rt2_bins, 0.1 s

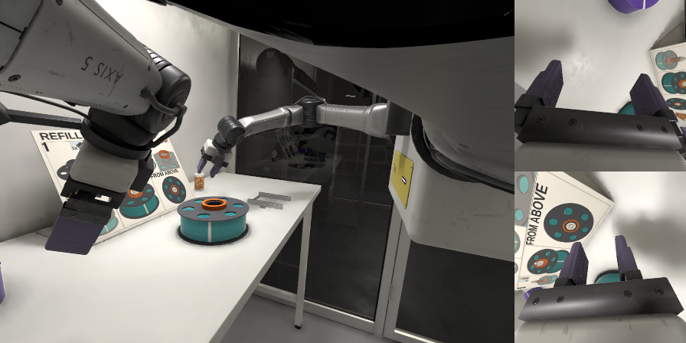R 652 -211 133, 55 1 -83, -59 -71 -40, 40. L 465 321 191, 53 11 -84, 68 -65 34, 94. Base. Camera 160 498 304, 38 -90 -19, -92 -39 4

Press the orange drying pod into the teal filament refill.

0 141 113 129 115 130 140 147 128 128 128 128 128 128 0 128 128 128
